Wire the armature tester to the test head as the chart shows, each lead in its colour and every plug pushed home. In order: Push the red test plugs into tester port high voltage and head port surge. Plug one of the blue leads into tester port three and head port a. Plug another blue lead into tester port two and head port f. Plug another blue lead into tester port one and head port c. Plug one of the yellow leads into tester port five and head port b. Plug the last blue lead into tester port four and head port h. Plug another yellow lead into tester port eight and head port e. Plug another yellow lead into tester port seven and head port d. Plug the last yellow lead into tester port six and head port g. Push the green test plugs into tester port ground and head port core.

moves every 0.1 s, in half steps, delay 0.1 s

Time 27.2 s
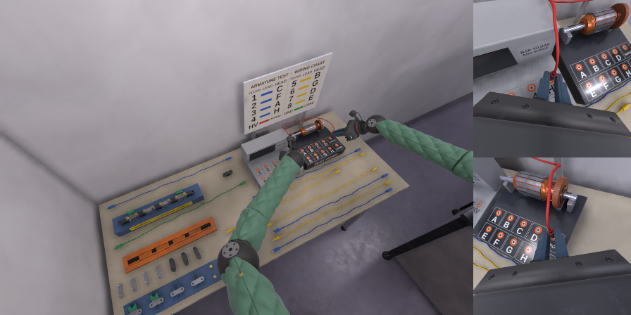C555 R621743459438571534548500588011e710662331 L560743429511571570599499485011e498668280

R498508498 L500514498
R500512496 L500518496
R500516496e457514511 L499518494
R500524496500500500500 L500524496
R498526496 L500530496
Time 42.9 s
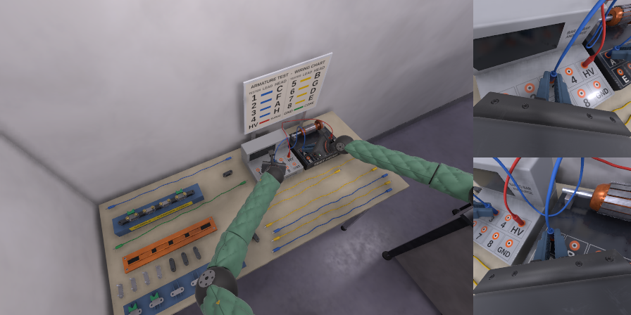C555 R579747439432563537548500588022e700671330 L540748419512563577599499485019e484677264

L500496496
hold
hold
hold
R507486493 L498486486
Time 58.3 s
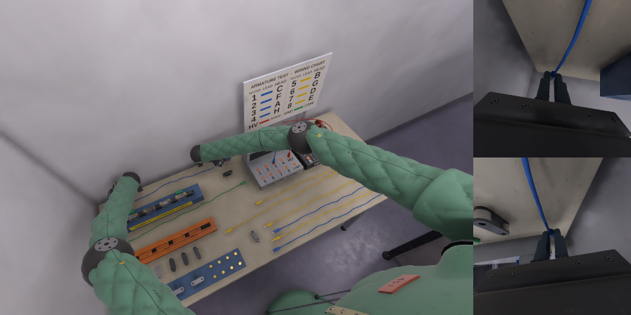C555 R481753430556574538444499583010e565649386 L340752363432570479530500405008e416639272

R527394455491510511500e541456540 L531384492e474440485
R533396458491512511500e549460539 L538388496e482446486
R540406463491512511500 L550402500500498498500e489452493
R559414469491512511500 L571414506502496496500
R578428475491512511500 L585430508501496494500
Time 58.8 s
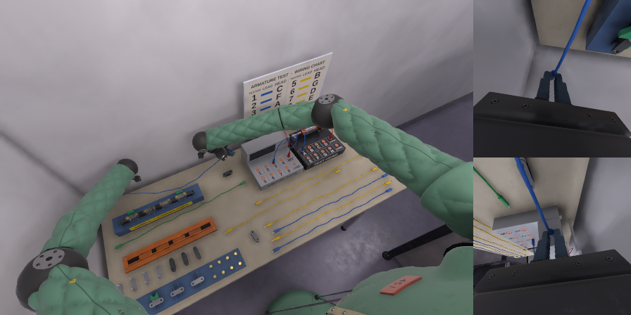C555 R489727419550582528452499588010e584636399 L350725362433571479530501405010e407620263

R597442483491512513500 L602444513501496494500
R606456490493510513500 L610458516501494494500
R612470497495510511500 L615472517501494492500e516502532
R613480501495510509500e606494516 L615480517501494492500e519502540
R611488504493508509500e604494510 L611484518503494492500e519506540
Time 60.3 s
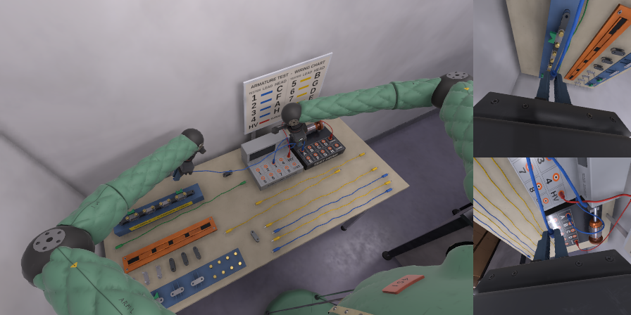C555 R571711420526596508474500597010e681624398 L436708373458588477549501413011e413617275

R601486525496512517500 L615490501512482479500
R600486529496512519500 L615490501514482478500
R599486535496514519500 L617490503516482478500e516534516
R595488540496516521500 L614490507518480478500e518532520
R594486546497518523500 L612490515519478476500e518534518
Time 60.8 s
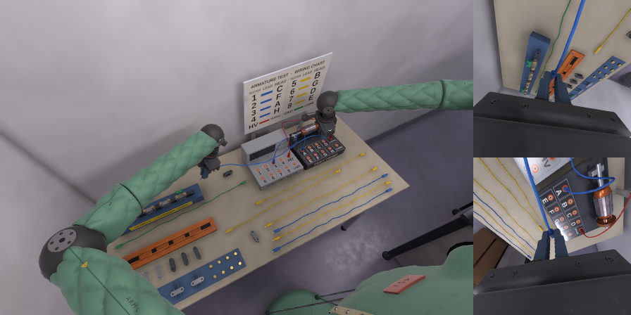C555 R597708428512599501485500599010e708617383 L466705375479596484562501422011e415624277

R586486551499518526500 L599492523521478475500e518538516
R579486559499520528500 L586492535523478475500e518540514
R557488562499522530500 L569494544526478477500
R536490566500524532500 L554496554528478479500
R507492566502524534500 L537498562528476479500
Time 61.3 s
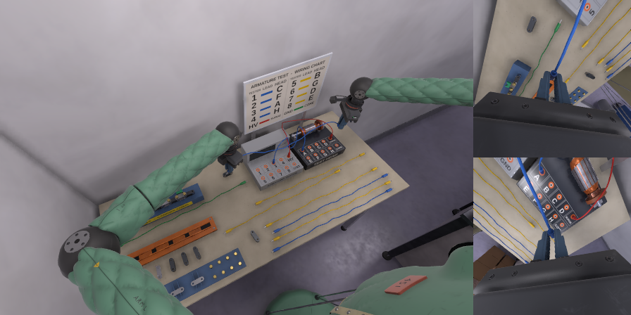C555 R617706443487599500504501600010e723612371 L490704383501600502577501436011e418633278

R485494564506522534500 L526498568528476481500
R467496562506524532500 L518500572530476481500
R454500556508524531500 L516502575530478482500e522538514
R447506534508524533500 L520506570530478484500
R449516510510522533500 L531512563531478486500
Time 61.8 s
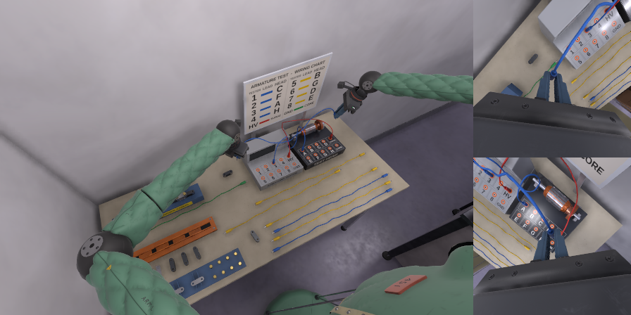C555 R611706460460591510524500597010e722614372 L496705402515595527588500453011e422643279

R453528473509522529500e496510502 L546526551533476488500
R457538438511520527500e502506498 L559538540533476488500
R464544415511518523500 L571548524531478490500
R467546407508516521500 L582558513529480493500
R475542418506512515500 L573552504524484495500
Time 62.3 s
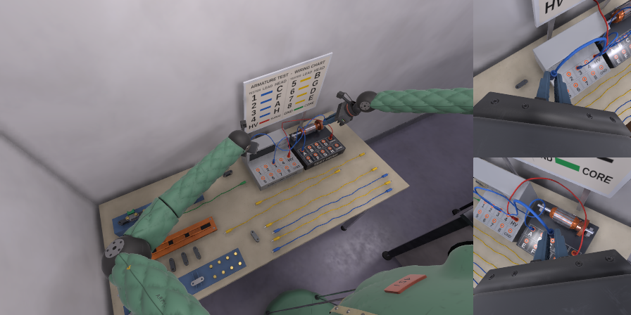C555 R600716449442577526542500591010e725615369 L511714413516582554596500472011e431661279

R480542434505508511500 L564546501520488496500
R483544441505506509500 L556546500518488498500
R490562451503504508500 L552564496516490498500e554572498
R499582460502504504500 L545578489514492498500e553570492
R503582473 L529578487e543556489
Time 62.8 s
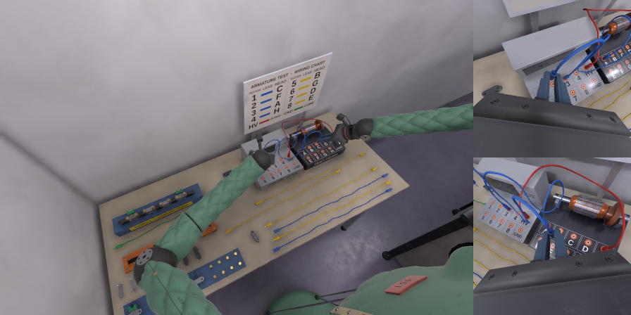C555 R596730434437571533547501588010e724621369 L527729414512572568599500483011e443680277

R502566482 L513562488504498500500e532538494
R501542490500500500500 L501540492
R499522492 L499522494
R500506496
L500500496
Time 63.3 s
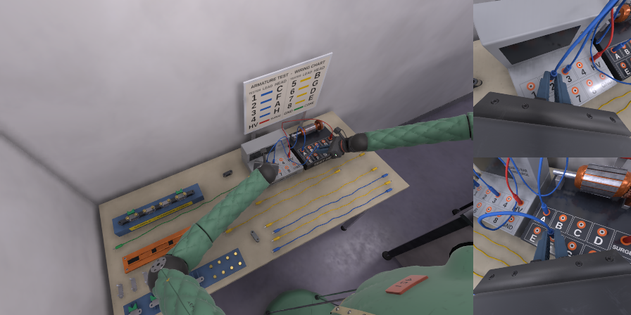C555 R596743432437570533548501588010e722627370 L530742412511570570599500484011e446686274

hold
hold
L500496498
hold
L498496496
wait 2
L500496496
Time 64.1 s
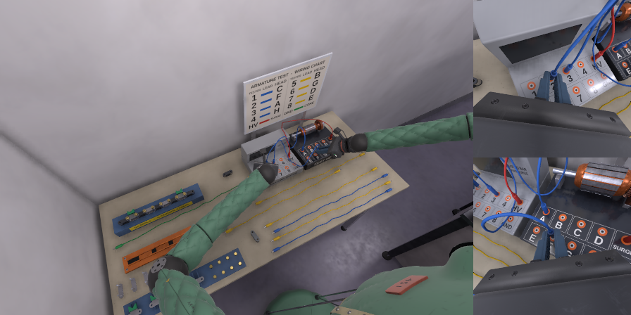C555 R596743432437570533548501588010e722627370 L529742412511570570599500484011e446686274

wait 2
R499498492 L500500502
R497500490 L501502508
L501504508
L500506504
R499500494 L500510498
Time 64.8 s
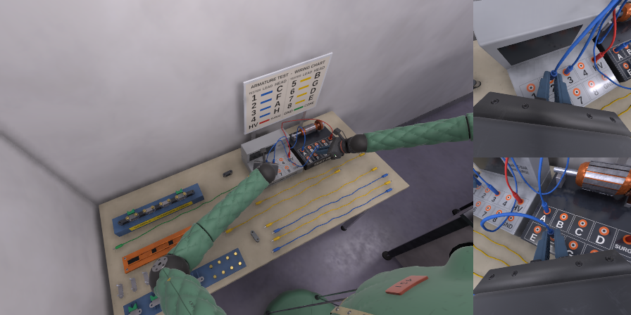C555 R596743431437570533548501588010e722627370 L530743414511570570599500484011e447686275

R499506494 L500512496
R499514494 L500516496
R499520494 L500520498
R499526494 L500524498
R499530494 L498526498
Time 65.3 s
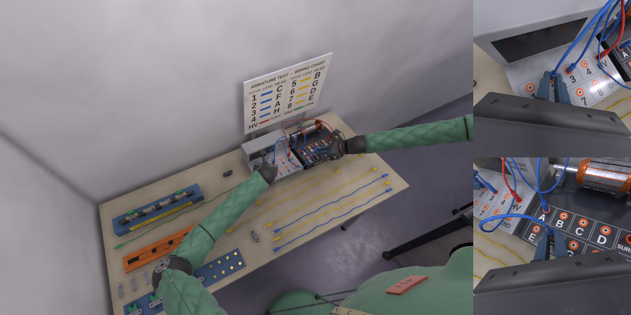C555 R596746431437570534548501588010e721630370 L530747414511570571599500484011e449688274

R499530494 L498528498
R499534494 L500526498
L500528498
L500526498
R499512494 L500512498e500488518
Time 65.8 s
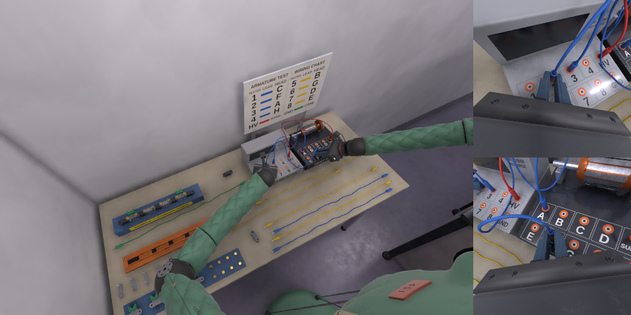C555 R596748431436569534548500588010e720632370 L530749413511568572599500484011e450690274

R499498494 L500498498
R499494494 L500494498
hold
hold
R501494494502500500512 L500494498500500500512
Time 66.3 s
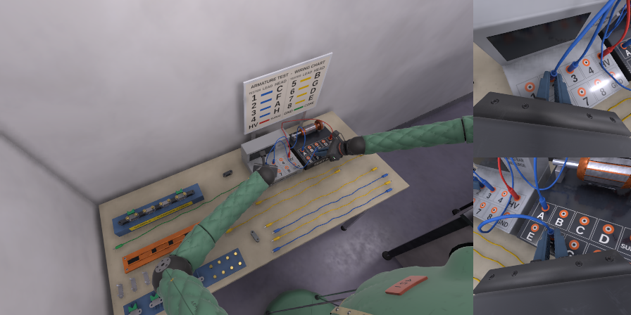C555 R596748431437570533548501588010e721630370 L529749414511571570599500484011e449688275

hold
hold
hold
L500498496
hold
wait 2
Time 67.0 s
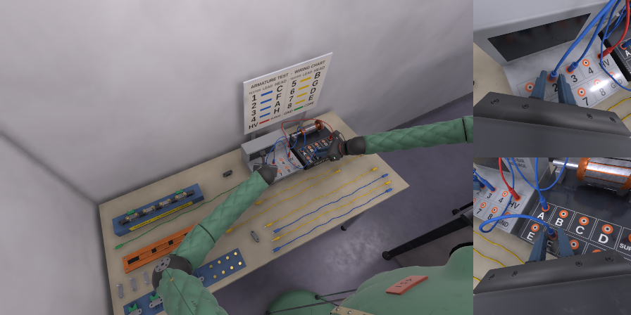C555 R596747431437570533547501588022e721630370 L529748413511571570599500484023e448688275

hold
hold
L500498496
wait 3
R507486491 L499486488
R517472486500500498500 L498472478
R532452478498498496500 L496454464496502502500
R539442471495496492500 L495446456490506503500
R536448476494492487500e519454490 L498452464486508502500
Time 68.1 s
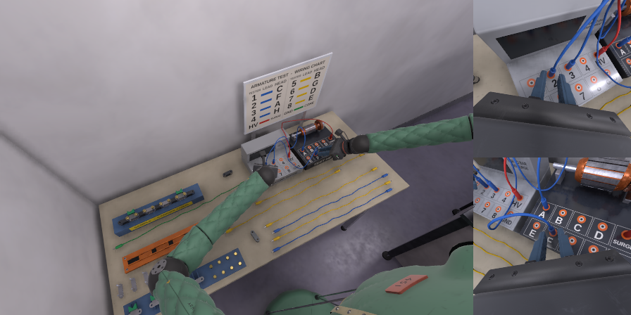C555 R601741429438572532547501588022e726620367 L529742409511572568599501483023e443684272

R526462479492488483500e511476493 L499470476482510502500
R522472481492486483500 L502480484480512504500
R524468483490484479500 L502478486477514507500e489440549
R530464482489482473500 L504474481471516507500
R530460484488480469500 L502474480469518510500
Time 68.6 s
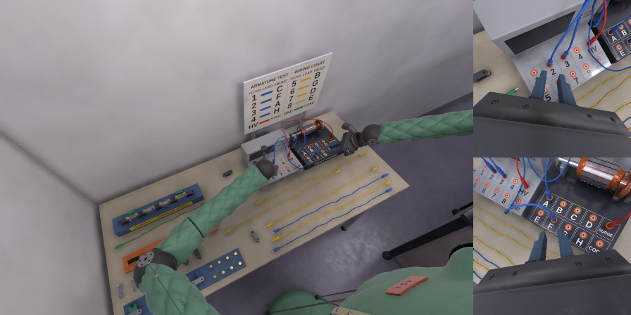C555 R609731425448583520537501593022e730613364 L529735403514583554596501473023e438671280

R533460488490478469500 L502472478469518510500
R534464496492480469500 L503472477469518510500
R534468502492480469500 L503470477469518512500
R537472508494480466500 L504472479469520514500
R538472514494480466500 L502472480472518515500
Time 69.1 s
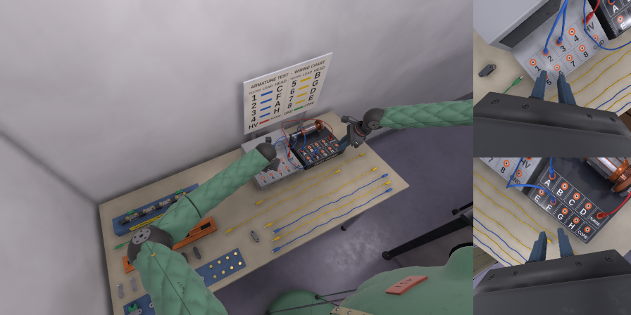C555 R617723424471595505519501598022e730611364 L530729398512596527591500458023e439657292

R538474518496480468500 L504474479472518515500
R538476520498480468500 L502472480472518515500
R539478522498480466500 L502472480472518517500e536458554
R537478524500480466500 L502472480474518519500
R537478526502480468500 L504472481474518519500
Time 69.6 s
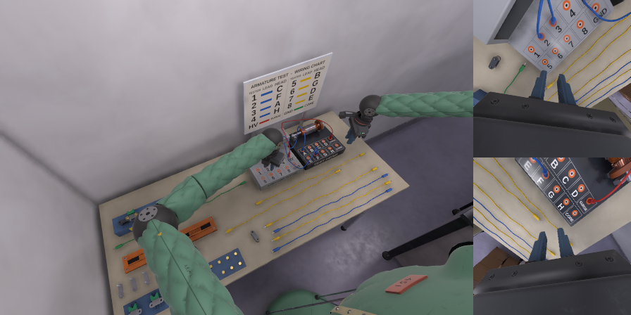C555 R628717430499600499501501600022e726613367 L530722394500600501582501443023e445646303

R539480526502480468500 L504472481474518519500
R539478526504478467500 L504472479474518521500
R537478524504478467500 L502470480476518521500
R539478524506480467500 L502472480476518523500
R537478526508480467500 L502472482478518523500e554464548
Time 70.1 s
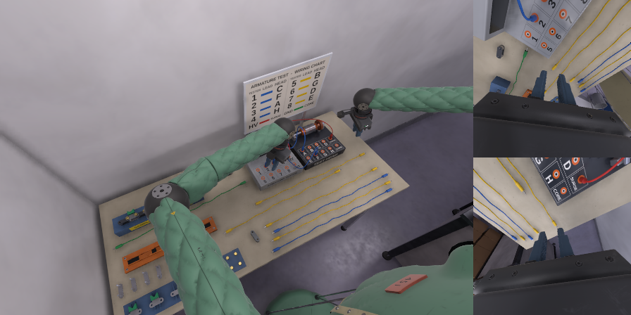C555 R638713437527596504482501598022e723614371 L531716390480596480572500430023e454637313

R537478526509480469500 L506472481478518523500e558450552
R537478526511480469500 L502472482479518525500e560434554
R539478524511480469500 L504472481479518527500e566428553
R537478524513480468500 L504472481481518526500e570428550
R535478524513480470500 L504472481483518526500e576432548
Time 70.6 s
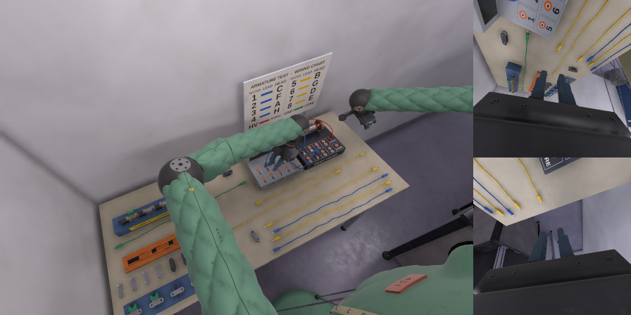C555 R648708444551584518465501594022e721615372 L532710386456584468559500419023e467620325

R533480522513480472500 L502472482485518524500e573438542
R526482517512484479500 L502478486488512519500e560458529
R517488510508490485500 L501486488491508513500e549484523
R508490503 L499490494495504507500e530502513
R502494500502498498500e489506509 L500494496498502502500
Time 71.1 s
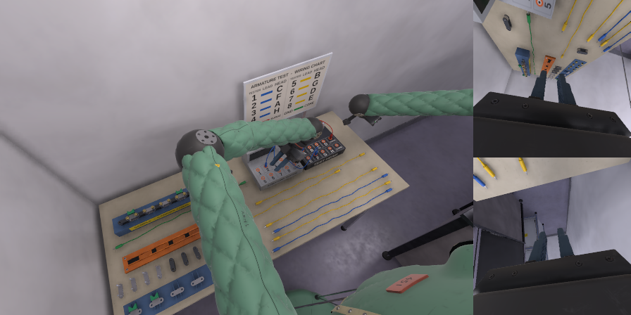C555 R655705450562571533453500588022e721615372 L533705383438571465549500413023e477608331

hold
hold
R499500494
hold
hold
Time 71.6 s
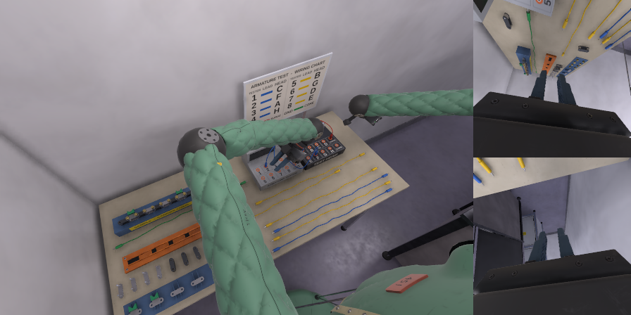C555 R655705450562571534452500588022e722615372 L533705383438570465549500413023e478608331

R497496494
hold
hold
R500496496
hold
B499501500
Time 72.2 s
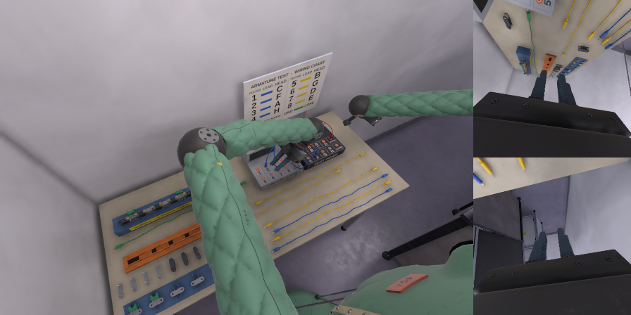C555 R655705449562571534452500588022e722615372 L533705383438571465549500413023e477608331

B491504499
B478510496
B464517494
B454522493
B446525493
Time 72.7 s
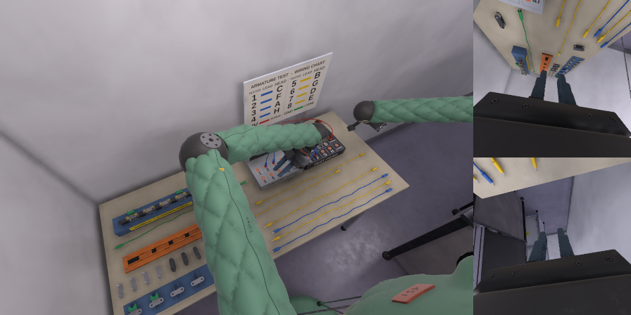C555 R661706436563571532454501589022e727614354 L538706371437570466547500412023e480607318

B444525493
B445525492
B451523492
B460520493
B473514495
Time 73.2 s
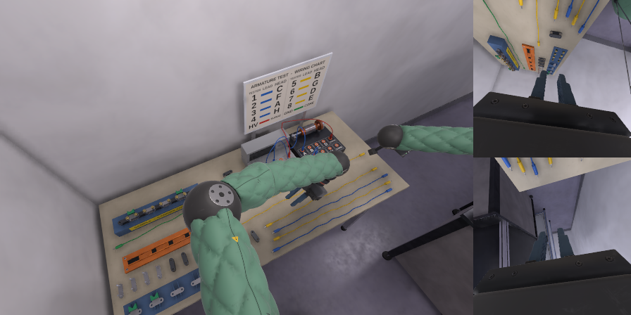C555 R670703401564570532456500590022e734615324 L546703340437571469545501411023e489609293

B489506497
hold
hold
hold
hold
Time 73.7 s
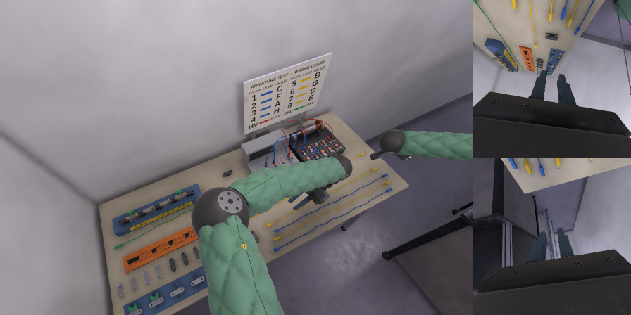C555 R672706402564571530456501590022e735615320 L547706341437570468545500411023e490608290

hold
hold
hold
hold
hold
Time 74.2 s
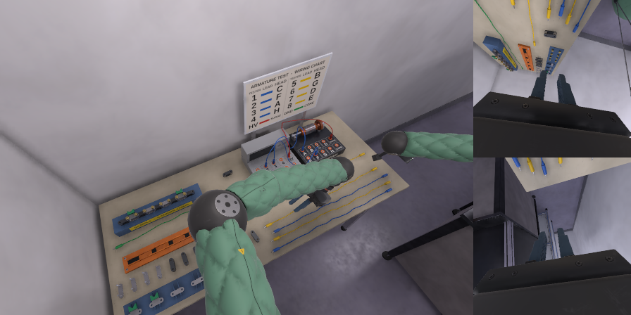C555 R672705400564571531456500590022e735615320 L547705339437571468545500411023e490608290

hold
R500516496 L497518494
R501540494 L497542492
R502574496 L497576492
R502598500 L498598496e539574506
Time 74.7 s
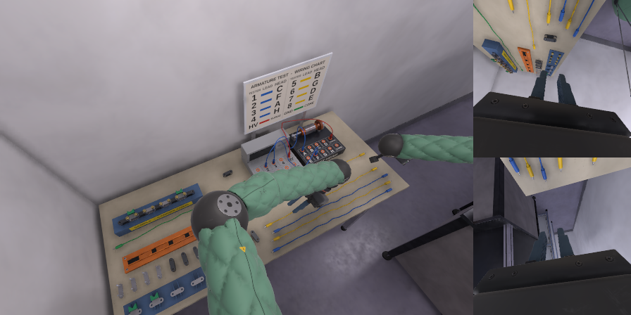C555 R672713400564571531457500590022e733618322 L547713339437571468545500411023e491614290

R502614502 L496614498e545580505
R502612504 L496612500
R504604502 L493606495
R506596499 L491596493
R510580501 L489584491e534564494
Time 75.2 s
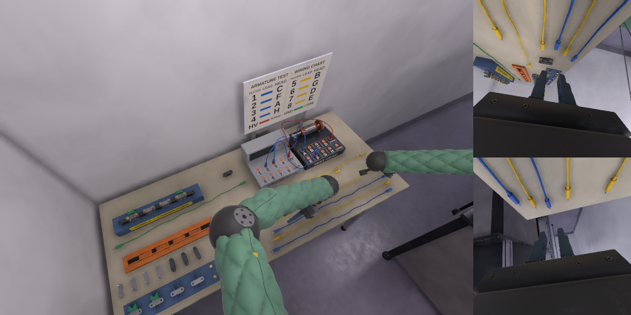C555 R673742402564571530457501590022e725629327 L545742339436570468545500411023e497633289

R510570501e464536520 L489572489e532554494
R510550503 L489550491
R508530501 L491530493
R504512500 L496512496
L498504496
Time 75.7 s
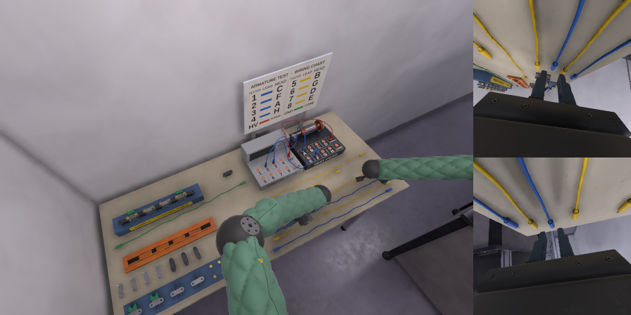C555 R676755403564571530457500590022e721634329 L543755338436570468545500411023e500641288

hold
hold
R506504501500498500500 L493504491
R517514504 L484514486500502498500
R521522506 L480522482
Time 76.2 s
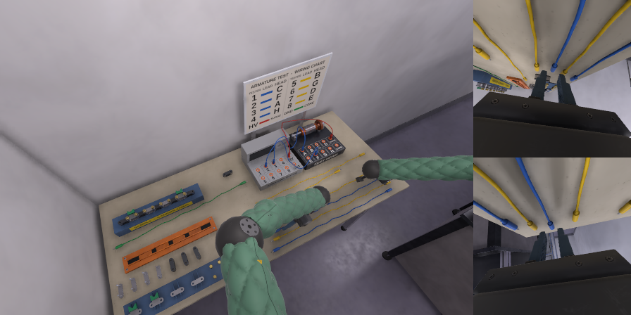C555 R677757403563571531456500590022e721634329 L542756336437571469544500410023e498642287

R521522506502498500500 L480522482
R517518504 L484520486
R512514503 L489516489e507534491
R506508501 L493510493e505536489
R504502500 L495504494e505534489
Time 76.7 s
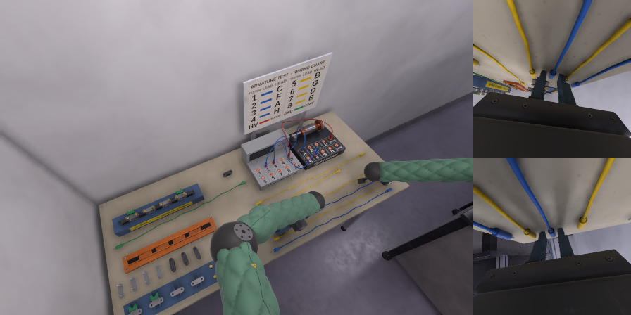C555 R681762405563571532455500589022e720636329 L538762334437571469544500410023e495646285

R502498498 Le509522495
hold
L500498498
R500498498500500500478 L500498498500500500478
hold
hold
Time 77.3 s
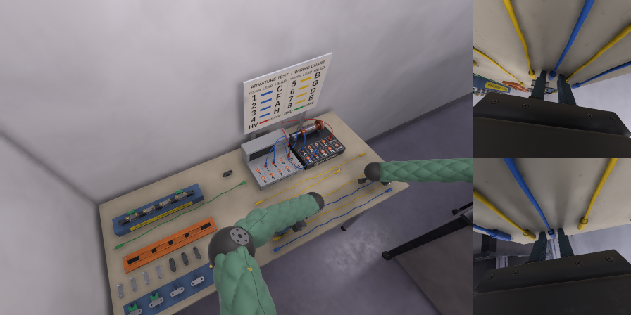C555 R681762405563571532455500589022e720636329 L538762334437571469544500410022e494648284

hold
hold
hold
hold
hold
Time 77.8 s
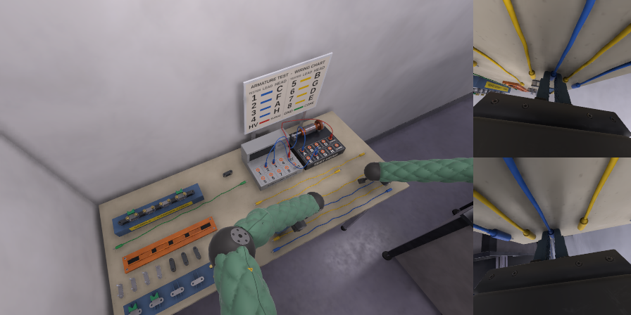C555 R681762405563571532455500589010e720636329 L538762334437571469544500410011e494648284

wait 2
R492480501499504506500 L496480504503496494500
R483458508495508513500 L493458513507492489500
R474426515492514519500 L486428522510486483500
R468408518489516523500 L485412524513484476500e441454491
R466396524489518527500 L479402529515482474500e432448486
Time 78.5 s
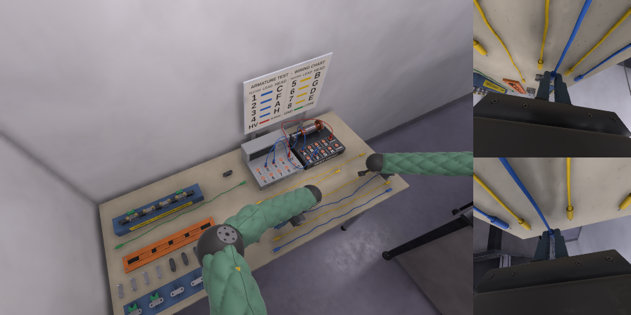C555 R677750408556579523463500593010e723630328 L536750338448580469551500414011e483640282

R466398524489518527500 L477400529517482474500e434450483
R469400526491518529500 L477402529517480476500
R467398530491518529500 L478400533519480476500
R463406532491520529500 L476408537519480476500
R456410539493520531500 L471412544521480475500e451470475
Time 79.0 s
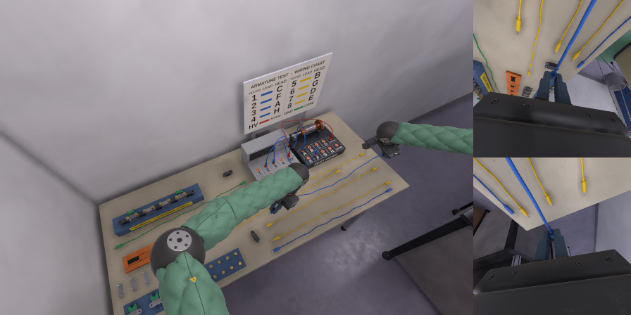C555 R668725416536593508479500598010e728622326 L530725348472593477565500424011e463627275

R449422544494520533500 L467424550521480475500
R444430553496520535500e465500530 L464432558524480477500
R436444560498520534500e454508537 L461446569526480479500
R433454566500520532500e444516543 L460456575526480479500
R425468571500520532500e435528546 L455466582526480479500
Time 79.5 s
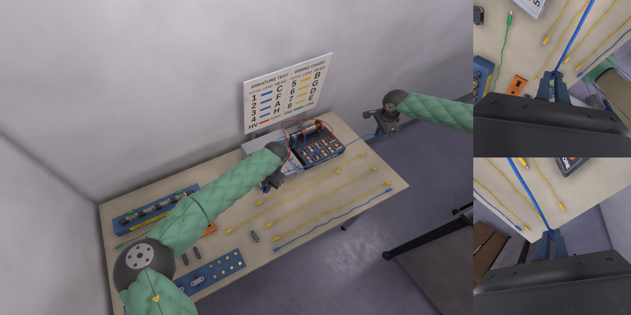C555 R653709431508600500497500600010e722620331 L521710364495600493578500437011e451623267

R422476575500520534500e425532551 L452474588528480481500
R420484579502520534500 L450482594530480482500
R420488579504520532500 L450488596530480482500
R418490578506520532500 L452490596530480482500e524534513
R418490578508520531500 L452490596530480484500e530530519
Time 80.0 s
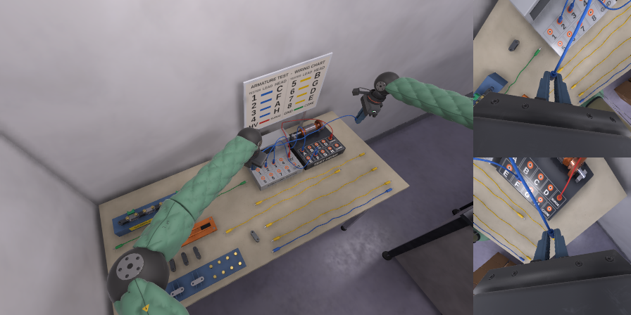C555 R633706452479598502515501599011e707627341 L509706389511598518588499452011e450628265

R421494571508520531500 L456494592531480486500e534534520
R422500561510522533500 L463502585531480488500e538542520
R425516535510522533500 L484514568533480488500e536548516
R432530506512520531500 L506528550533480490500
R437548473512520531500 L533548524533480490500
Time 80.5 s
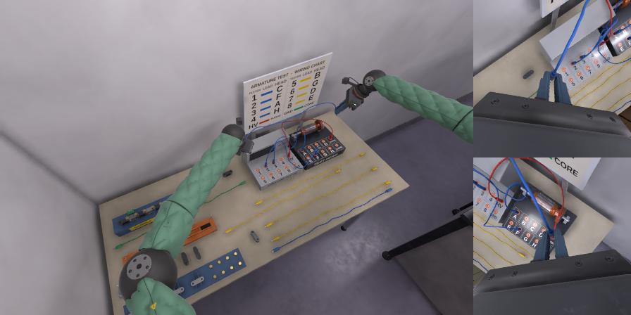C555 R613709466454588515532501595011e697635345 L502708410516588545595499468011e453635265

R448560448514520531500e516552478 L553562506533480492500
R454566435513518529500e521550473 L566572493532480494500
R458570432513516525500e515550474 L565576487528482495500
R467580441510512519500e500554480 L553582484522488496500
R481584454508508513500e488554485 L536588482514492496500
